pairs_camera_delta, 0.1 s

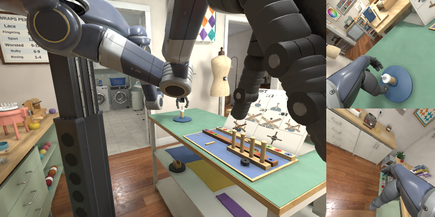R 93 14 115, 6 97 22, 15 21 -97, 96, tips 15 -12 123, 21 106 124, 4 106 125, -13 107 122, -28 104 102. L 153 -15 1237, 5 97 24, -95 12 -30, 53, tips 15 -13 124, 23 -80 125, 6 -80 125, -10 -41 66, -21 -39 60. Base. Camera 375, -4 -97 -22

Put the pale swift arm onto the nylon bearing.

R: position x=+0 y=+0 z=+0 | L: position x=+20 y=-20 z=-37 rotation rx=+1.0 ry=+0.1 rz=-2.8 grip=-1 thumb thumb_x=+0 thumb_y=+0 thumb_z=+0 index index_x=+0 index_y=-1 index_z=+0 middle middle_x=+0 middle_y=+0 middle_z=+0 ring ring_x=+0 ring_y=+0 ring_z=-1 little little_x=+0 little_y=+0 little_z=+0 | base forward=+0 left=+0 turn_left=+0.0
